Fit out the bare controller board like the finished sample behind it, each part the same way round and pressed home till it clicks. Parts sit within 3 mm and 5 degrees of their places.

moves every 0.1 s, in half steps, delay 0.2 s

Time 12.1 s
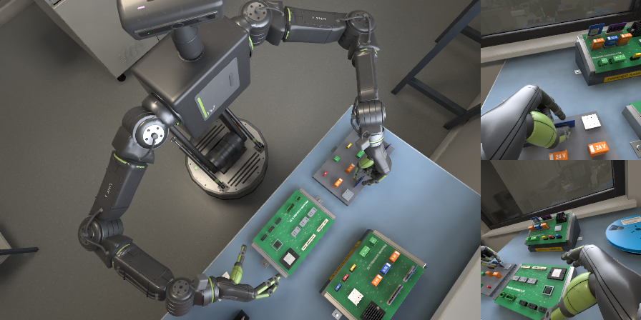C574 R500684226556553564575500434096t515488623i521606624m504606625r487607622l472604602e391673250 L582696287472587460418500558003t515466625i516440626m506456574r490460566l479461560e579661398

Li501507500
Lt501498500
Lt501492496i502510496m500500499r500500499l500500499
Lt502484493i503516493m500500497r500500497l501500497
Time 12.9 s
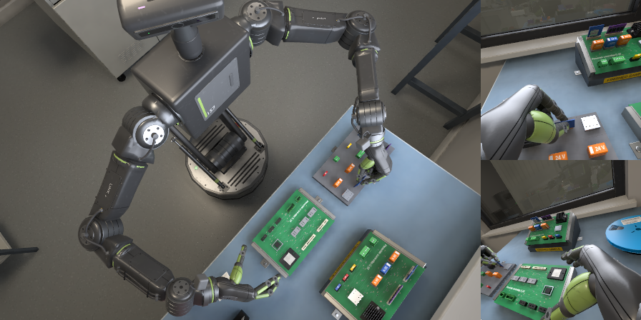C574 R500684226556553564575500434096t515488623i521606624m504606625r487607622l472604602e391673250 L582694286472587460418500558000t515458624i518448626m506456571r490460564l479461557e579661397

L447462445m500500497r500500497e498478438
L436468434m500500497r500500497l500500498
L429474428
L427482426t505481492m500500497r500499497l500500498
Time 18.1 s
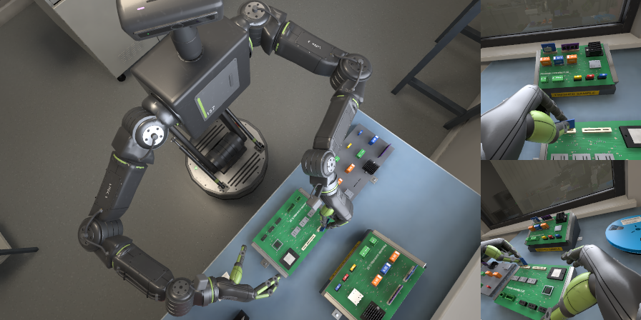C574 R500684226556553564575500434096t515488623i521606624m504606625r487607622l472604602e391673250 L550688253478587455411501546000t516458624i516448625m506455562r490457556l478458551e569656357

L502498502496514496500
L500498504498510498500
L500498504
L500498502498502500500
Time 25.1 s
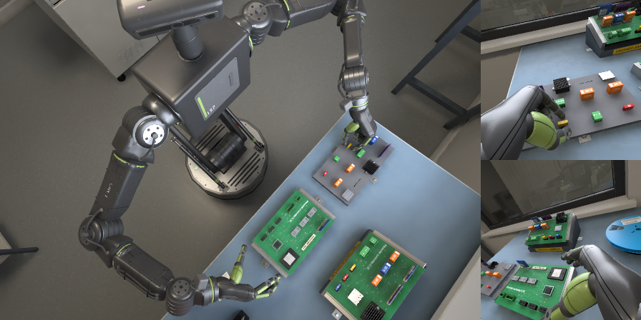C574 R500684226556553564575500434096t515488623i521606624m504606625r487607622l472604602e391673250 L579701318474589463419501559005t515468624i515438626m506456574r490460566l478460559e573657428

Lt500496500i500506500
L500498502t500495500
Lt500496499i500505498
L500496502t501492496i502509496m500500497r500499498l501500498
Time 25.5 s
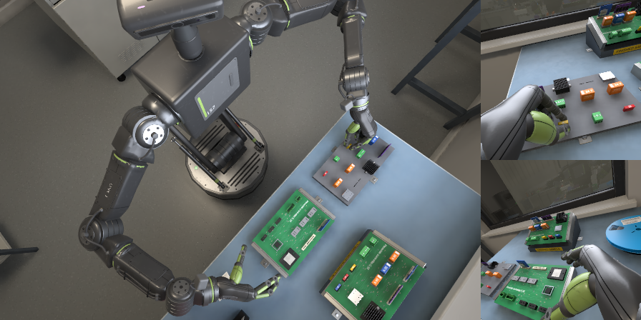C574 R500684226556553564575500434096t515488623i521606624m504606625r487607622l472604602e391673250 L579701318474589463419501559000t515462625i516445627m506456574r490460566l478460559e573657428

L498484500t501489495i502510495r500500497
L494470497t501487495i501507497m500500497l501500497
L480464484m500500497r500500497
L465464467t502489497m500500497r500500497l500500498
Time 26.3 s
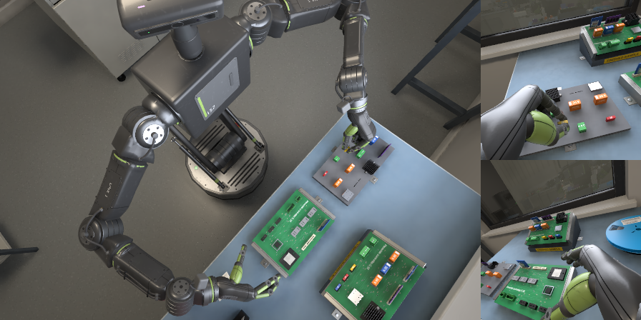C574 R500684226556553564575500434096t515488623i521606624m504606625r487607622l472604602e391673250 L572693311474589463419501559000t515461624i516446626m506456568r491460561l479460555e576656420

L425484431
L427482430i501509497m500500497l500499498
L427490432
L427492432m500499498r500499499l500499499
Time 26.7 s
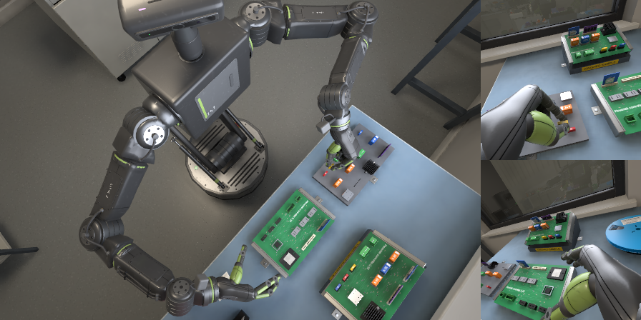C574 R500684226556553564575500434096t515488623i521606624m504606625r487607622l472604602e391674249 L557689295474589463419501559000t515461624i517447625m506456565r490459558l479459553e580656399

L427492430
L425494431
L427498432r500499499
L430502434
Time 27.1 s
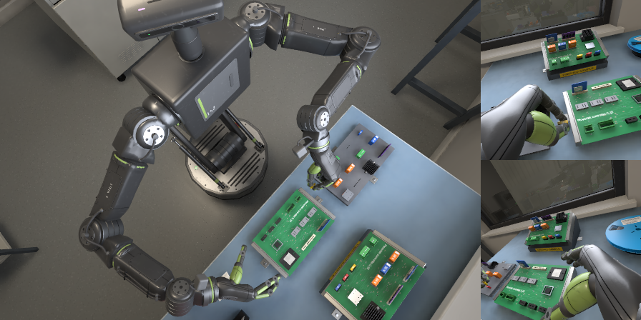C574 R500684226556553564575500434096t515488623i521606624m504606625r487607622l472604602e391674249 L539687278474589463419501559000t515461624i516446626m506455563r490459557l478458551e575656370

L434506438
L441510445
L452514456
L463518467
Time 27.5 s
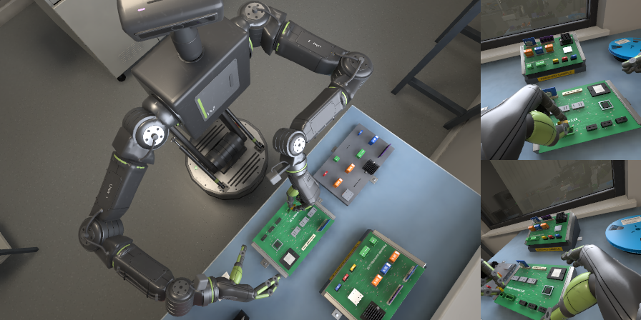C574 R500684226556553564575500434096t515488623i521606624m504606625r487607622l472604602e391674249 L523688263474589463419501559000t515461624i516446626m506455563r490458556l478458551e565656352

L478520482
L489518495
L498510502
L498502502
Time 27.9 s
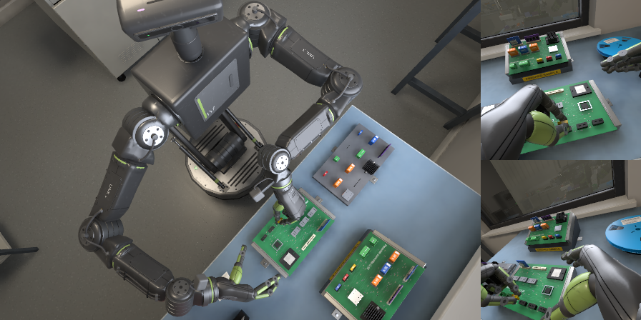C574 R500684226556553564575500434096t515488623i521606624m504606625r487607622l472604602e391674249 L517693256474589463419501559000t515461624i516446626m506455563r490458556l478458551e561658346

hold
hold
L500498504498506496500
L498498504495510490500
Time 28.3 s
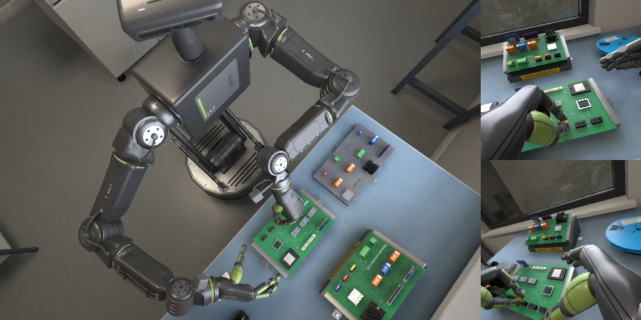C574 R500684226556553564575500434096t515488623i521606624m504606625r487607622l472604602e391674249 L516694256474589463419501559000t515461624i516446626m506455563r490458556l478458551e561659346

L498500504495508492500
L500504504
L500506504
L500506502
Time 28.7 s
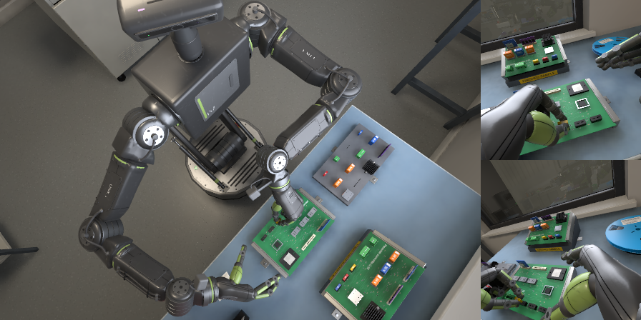C574 R500684226556553564575500434096t515488623i521606624m504606625r487607622l472604602e391674249 L516694256476589462422506563000t515461624i516446626m506455563r490458556l478458551e561658347

hold
hold
hold
L500502504t502483493i503519491m500500501r500500501
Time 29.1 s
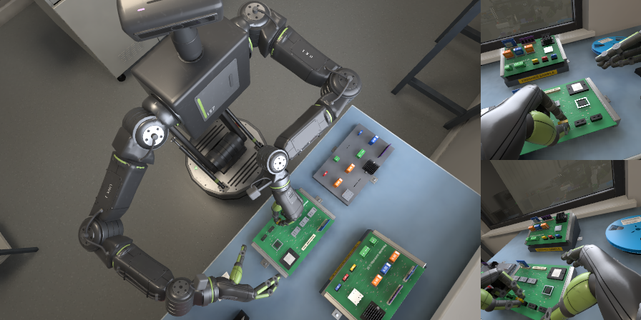C574 R500684226556553564575500434096t515488623i521606624m504606625r487607622l472604602e391674249 L516695256476589462423506563000t516461624i516446626m506455563r490458556l478458551e561659347

L500504504t504471486i506530483l501500501
Lt505465481i507536477
Lr500499499l501500500
L498506504m500500499l500500499
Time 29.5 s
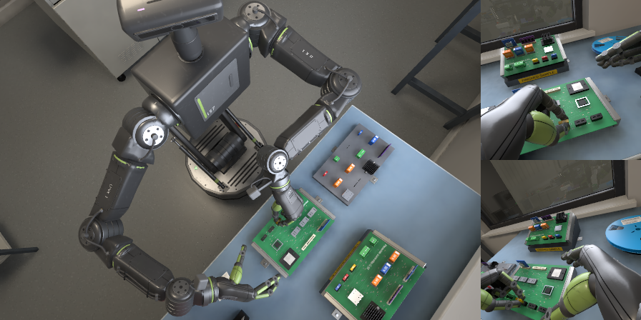C574 R500684226556553564575500434096t515488623i521606624m504606625r487607622l472604602e391674249 L516695256476589462422506563000t516460624i519448625m506455564r490458557l478458552e561659347

L498510504i507534478
L501510506
hold
hold
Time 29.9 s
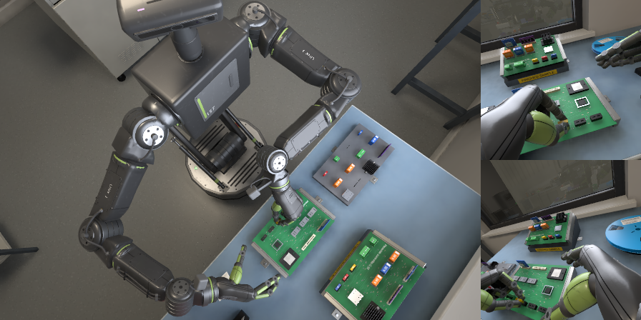C574 R500684226556553564575500434096t515488623i521606624m504606625r487607622l472604602e391674249 L516695256476589461422506563000t516460623i517448625m506455563r490457556l478458551e561660347

L501514506
L501520506
L501524506
L501526506
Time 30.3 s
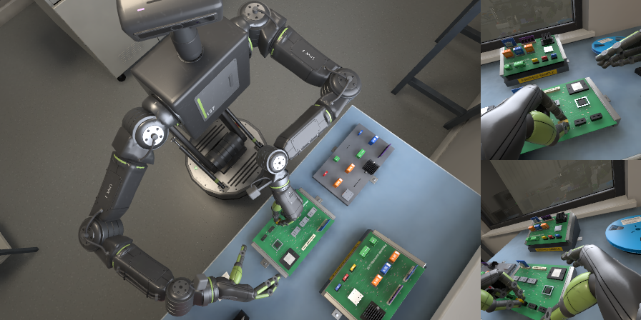C574 R500684226556553564575500434096t515488623i521606624m504606625r487607622l472604602e391674249 L516696256476589461423506563000t516460623i517448625m506455563r490457556l478458551e562660347

L501528508
L501534508
L499536508
L499538508
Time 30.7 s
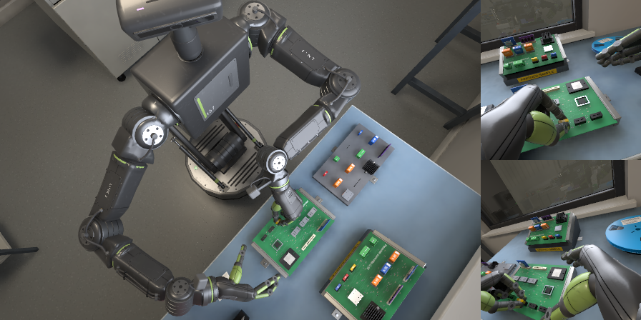C574 R500684226556553564575500434096t515488623i521606624m504606625r487607622l472604602e391674249 L516697256476588460422507563000t517460623i517447625m506455563r490457556l478458551e562661348

L499538508
L499536508
L501522506
L500508504
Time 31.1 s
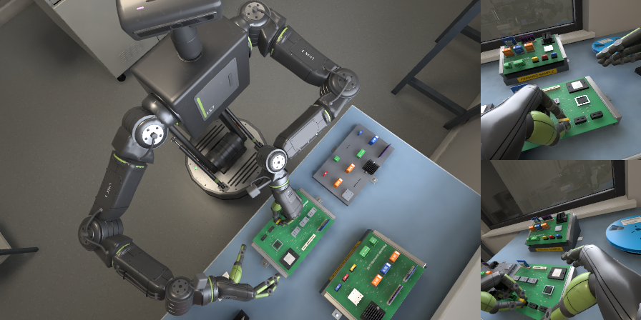C574 R500684227556553564575500434096t515488623i521606624m504606625r487607622l472604602e391674249 L516698257476588459423508563000t518459623i517447625m506455563r490457556l478458551e562661348

L500500502
L500496502
L500494504
hold
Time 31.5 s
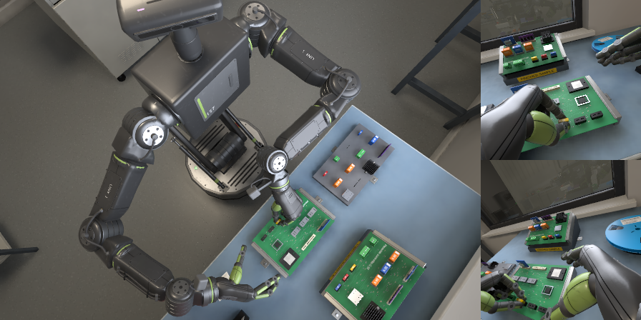C574 R500684226556553564575500434096t515488623i521606624m504606625r487607622l472604602e391674249 L516697256476589461423506563000t517459623i517447625m506455563r490457556l478458551e562660347

L500496504
hold
Lt503473487i506528485
Lt501491497i502510496
Lt500501500i500499500
Lt500503500i500497500
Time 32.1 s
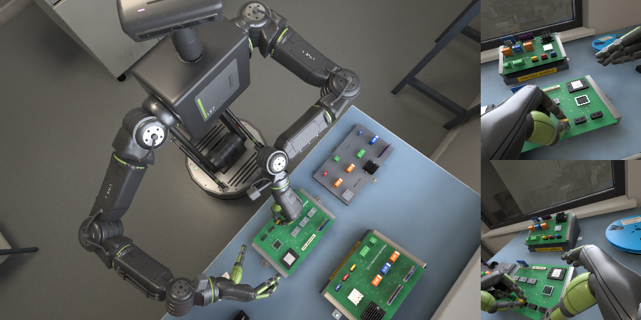C574 R500684226556553564575500434096t515488623i521606624m504606625r487607622l472604602e391674249 L516697256476589462422506563000t517460623i517447625m506455563r490457556l478458551e561660347

Lt500505500i499496500
Lt499507500i499493499m500501505r500500503l501502502
Lm500501504r500501504l500502505
Li499496500m500501508r500502507l500501504
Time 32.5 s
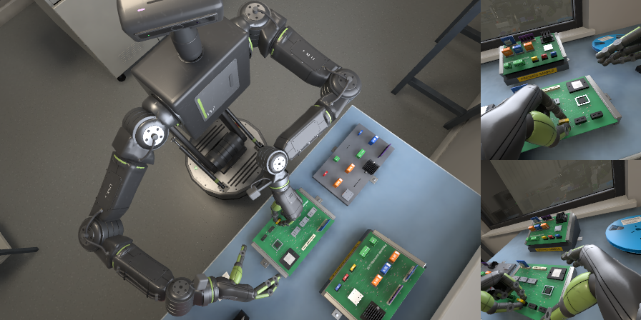C574 R500684226556553564575500434096t515488623i521606624m504606625r487607622l472604602e391674249 L516697257476589462422506563000t517463624i516444626m506455563r490457556l478458551e562660347

Lt499501501m500500504l500501503
L500494502500496504500m500499504r500500503l500500502
L502492502503494506500m500500502r500500502
L502492502503494506500m500500502r500500502l500500502
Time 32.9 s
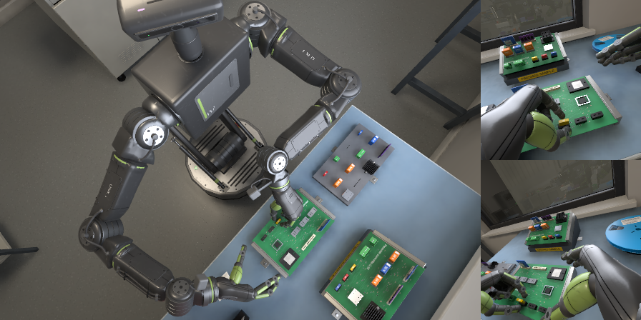C574 R500684226556553564575500434096t515488623i521606624m504606625r487607622l472604602e391674249 L516697257476589462422505563007t516469624i515438625m507456570r490459563l478460556e561660347

L500492502502496504500m500500502
L500494504502498502500m500500502r500500502l500500502
Lr500501501l501500502
hold
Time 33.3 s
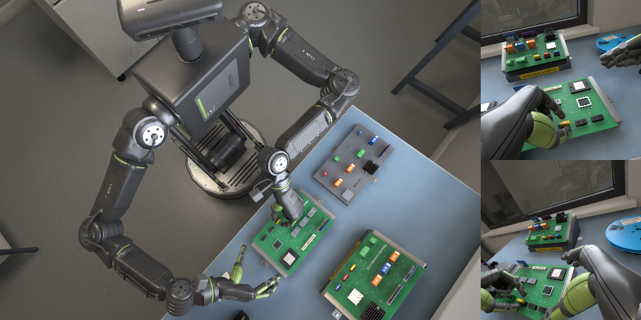C574 R500684226556553564575500434096t515488623i521606624m504606625r487607622l472604602e391674249 L516695256474589463420501560006t515468625i515438625m507456573r490459565l478461558e561659347

hold
L500498502t500494500i501505500
L500500502
Lt500494500i501505500
Lt499494500i500505500
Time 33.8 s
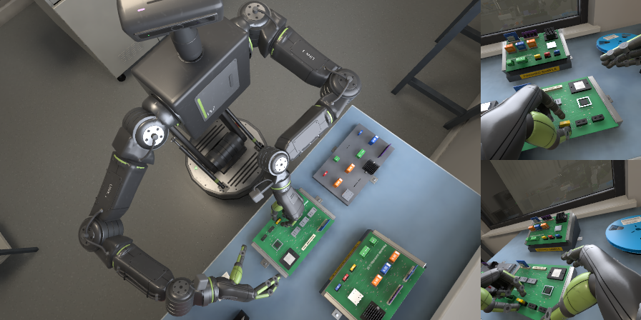C574 R500684226556553564575500434096t515488623i521606624m504606625r487607622l472604602e391674249 L517695257474589463420501559003t515466625i516440626m507456574r490460566l479461559e561659347

Lt499499499i500505500
Lt500500499i500505500
Lt501491497i501507497
L500500502t503475491i504520491m500500498r500499498l500500498
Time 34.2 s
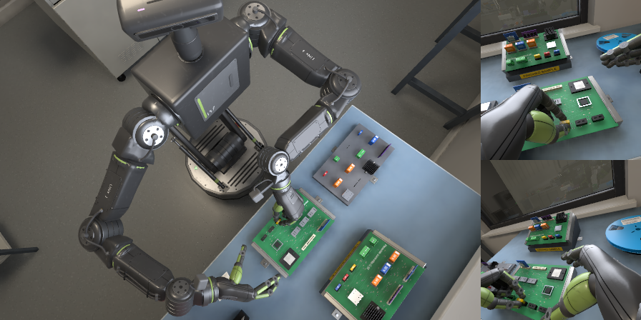C574 R500684226556553564575500434096t515488623i521606624m504606625r487607622l472604602e391674249 L517696257474589463420501560000t515462625i516445626m507456574r490460566l479461560e561659347

L498504504t505462482i507531481m500500497r500500497
L500508504t506460478i508534478l501500497
L500514504t506462479m500500497r500500497
L501518506m500500497r500500497l501500498
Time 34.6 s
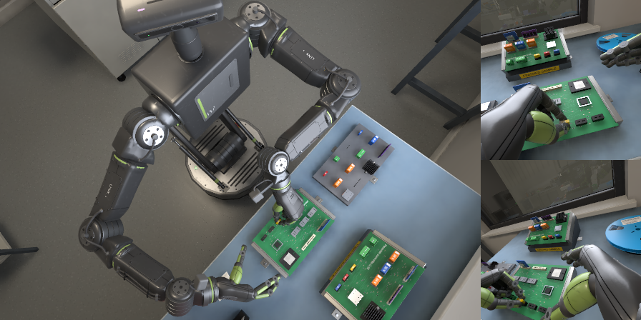C574 R500684226556553564575500434096t515488623i521606624m504606625r487607622l472604602e391674249 L516696257474589463420501560000t515459624i516446625m507456571r490460564l479461558e561660347

L501524506t505463479m500500497l500500498
L500528504m500500497r500500497l500500498
L498532504
L499536506m500500497r500500497l500499498
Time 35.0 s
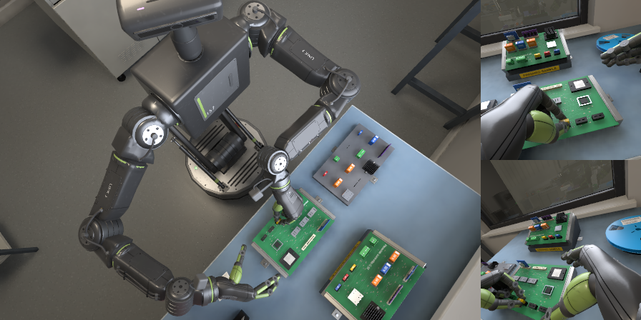C574 R500684226556553564575500434096t515488623i521606624m504606625r487607622l472604602e391674249 L516697257474589462420502559000t515459624i516446625m507456568r491460561l479460555e561660347

hold
L500532504m500500497r499499498l500499498
L500520502
L500504500
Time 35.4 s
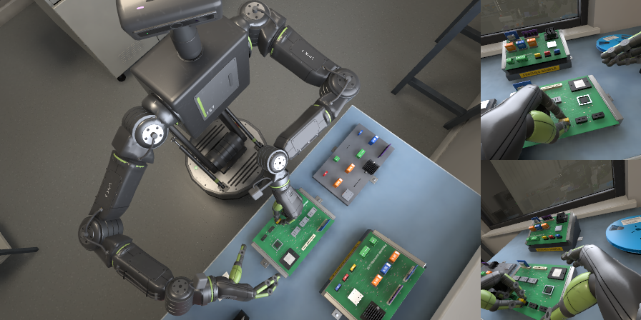C574 R500684227556553564575500434096t515488623i521606624m504606625r487607622l472604602e391674249 L516697257474588460420503559000t516458624i517446625m507456565r491460558l479460553e561661347

L502498500m500499499r500499499l500499499
L502492500
hold
Lt506463479r500498499
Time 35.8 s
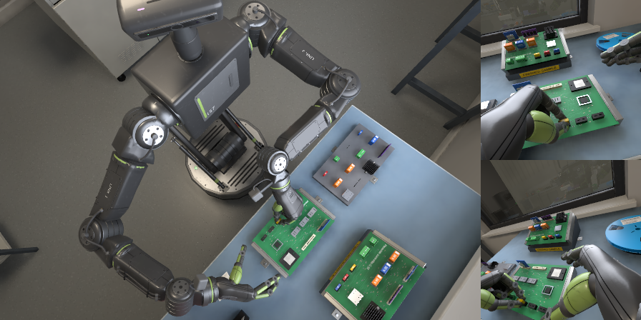C574 R500684226556553564575500434096t515488623i521606624m504606625r487607622l472604602e391674249 L516697257474589463420501560000t515458624i516446625m507456563r490459557l478459552e561660347

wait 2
Lt503480492i504519492r499500500
Lt499500500i500501500r500501500
Lt500502500i500498500
Lt500504500i499496500
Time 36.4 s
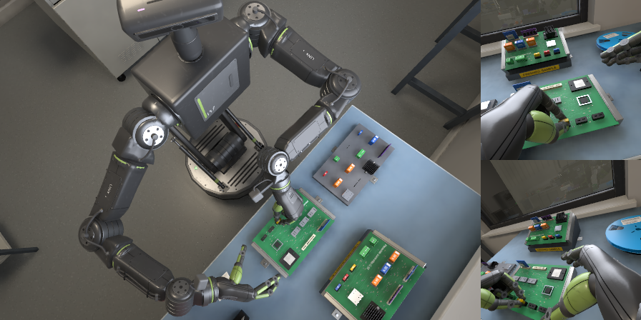C574 R500684226556553564575500434096t515488623i521606624m504606625r487607622l472604602e391674249 L516697257474589463420501560000t515459624i516446625m507455563r490457556l478458551e561660347

L500496502t501510499i499490499m500500502r500501502l500501501
Lt501513499i499488499m500500504r500502506l500500503
Lt501510500i499492500m500501504r500500505l500501503
Lt500504500m499501507r500501503l501502506
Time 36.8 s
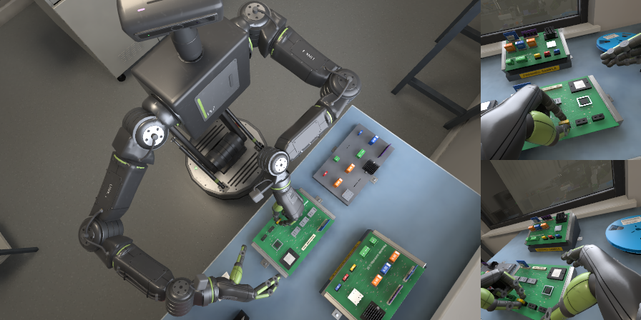C574 R500684226556553564575500434096t515488623i521606624m504606625r487607622l472604602e391674249 L517696257474589463420501559001t514464624i516442625m507455563r490458556l478458551e561659347

L500490504m499500504r500500502
L503476506m499499504r500500502l500500503
L517466512m500500502r500500502l500500502
L541464526m500500502r500500502
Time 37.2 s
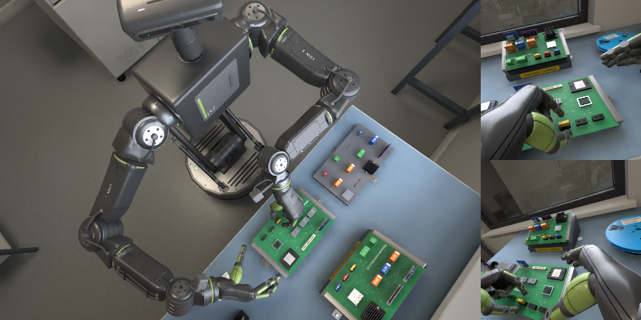C574 R500684226556553564575500434096t515488623i521606624m504606625r487607622l472604602e391674249 L517696257474589463420501559014t515473624i515433625m506456570r490460561l479461557e561659347

L564468540m500500502r500500502
L583476551502502500500m500500502r500500502
L592486558r500500502e546500584
L594492560502504500500m500500502
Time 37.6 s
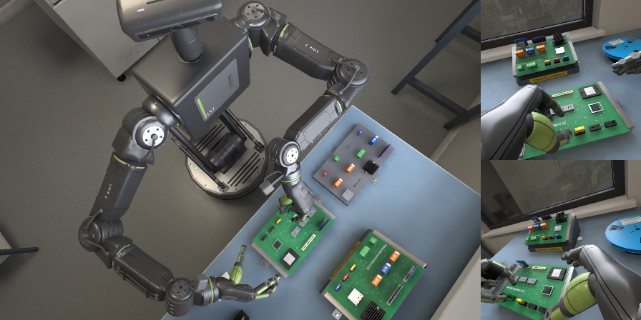C574 R500684226556553564575500434096t515488623i521606624m504606625r487607622l472604602e391674249 L525689262474589463420501559013t515473624i515433625m506456572r490460564l478461559e567655354

L594500558m500500501
L594506558502502498500
L590512556502502498500
L583520553
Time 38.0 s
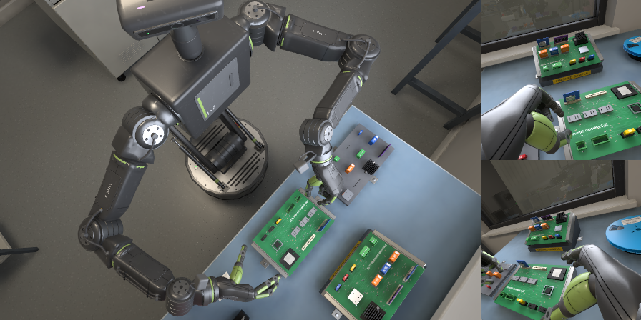C574 R500684226556553564575500434096t515488623i521606624m504606625r487607622l472604602e391673250 L545687274473590465421500561013t515473624i515433625m506456574r490460566l479461559e576655373

L568530544502502500500
L543542528
L521544514500500498500
L507536507
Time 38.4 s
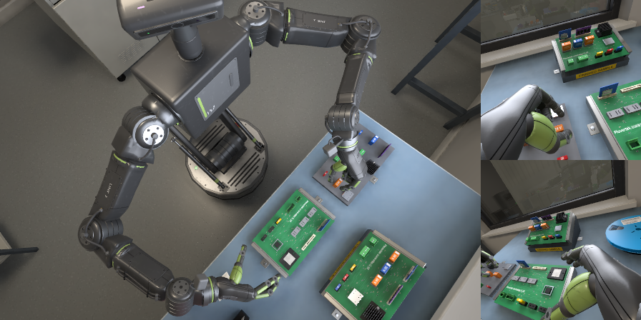C574 R500684226556553564575500434096t515488623i521606624m504606625r487607622l472604602e391673250 L564693285474591467422500563013t515473624i515433625m506456574r490460566l479461559e579658392

L500522504
hold
hold
hold
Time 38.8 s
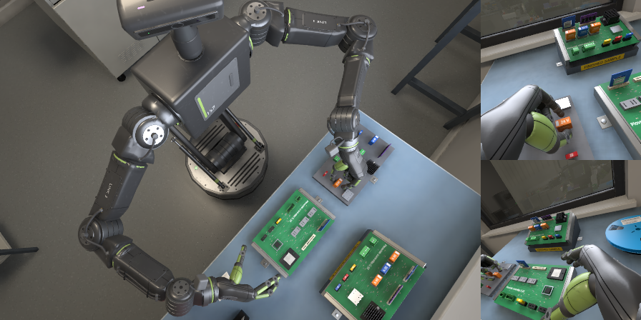C574 R500684226556553564575500434096t515488623i521606624m504606625r487607622l472604602e391673250 L566700286474591467422501563013t515473624i515433625m506456574r490460566l479461559e579660393

Lt500496500i500505500
L498498502
Li500505500
Lt500497500i501505500
L500500502t500497500i501505500
